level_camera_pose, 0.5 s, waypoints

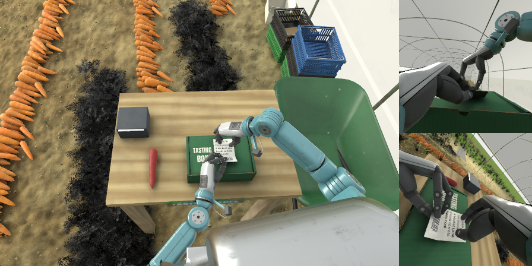R 126 812 435, -1 100 4, -92 -2 39, 25, tips 15 27 124, 21 67 125, 4 67 126. L 115 818 364, 61 39 69, 40 60 -70, 0, tips 15 -39 124, 22 -50 125, 4 -57 125. Base. Camera 929, 3 86 50, 100 -4 0
R532703359499600504408498539025t500500500i500500500m500500500 L529705341561539569540560430000t500500500i500500500m500500500 B500500500

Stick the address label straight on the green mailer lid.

R531703359499600504408498539026t500499500 L529705341561540568540558429000t501495499i500504499m500502500
